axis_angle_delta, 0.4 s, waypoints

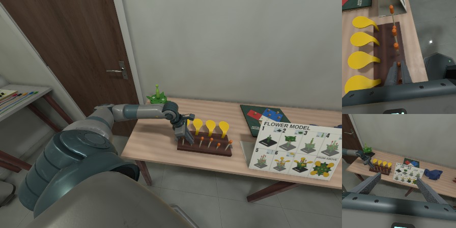R 352 -359 1479, 63 46 -62, 60 -80 2, 128. L 490 197 923, 26 -43 -87, -85 -52 0, 13. Base. Head 39 44. Camera 117 51 1514, 55 46 -70, 63 -77 0

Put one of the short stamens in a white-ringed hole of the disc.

right rotation: -0.45 -0.89 0.04 0.1
left position: 0.1 1.2 10.1; rotation: -0.02 0.01 1.00 2.1; gripper: 0.0
